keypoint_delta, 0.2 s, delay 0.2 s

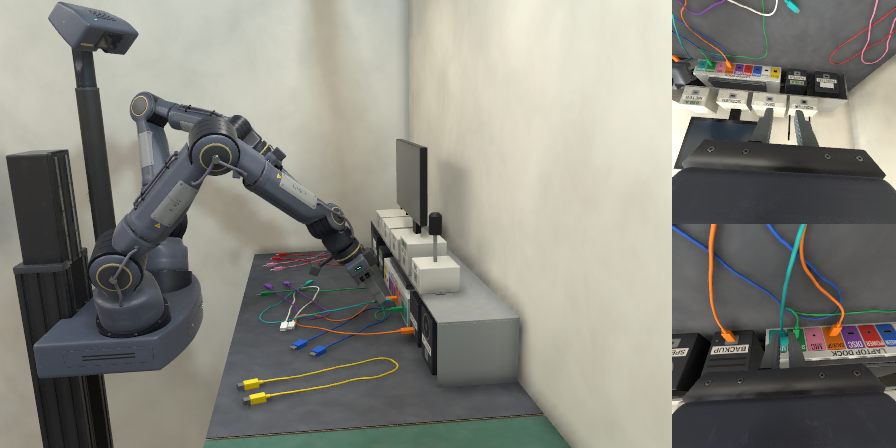R 86 453 1240, 53 84 6, -12 0 99, 11. L -120 229 1546, 70 71 5, -8 0 100, 30. Base. Camera 521, -1 22 98, 100 4 0

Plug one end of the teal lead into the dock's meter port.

R513531491498499504503499483 L500500500 B500500500
